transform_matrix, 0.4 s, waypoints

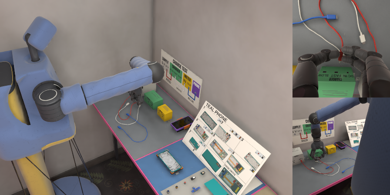R 683 186 59, -4 1 -100, -12 99 1, 4, tips 0 -15 158, 15 10 159, -15 12 160. Camera 68 -1415 1447, 31 72 -62, 92 -40 0
matrix: -0.992 -0.119 -0.036 0.683 -0.120 0.993 0.010 0.186 0.034 0.015 -0.999 0.059; gripper: 0.004; thumb: 0.000 -0.015 0.158; index: 0.015 0.010 0.159; middle: -0.015 0.012 0.160

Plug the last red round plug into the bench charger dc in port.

matrix: -0.971 -0.236 -0.036 0.720 -0.236 0.972 0.008 0.223 0.033 0.017 -0.999 0.036; gripper: 0.000; thumb: 0.000 -0.001 0.149; index: 0.015 -0.001 0.153; middle: -0.015 -0.001 0.153
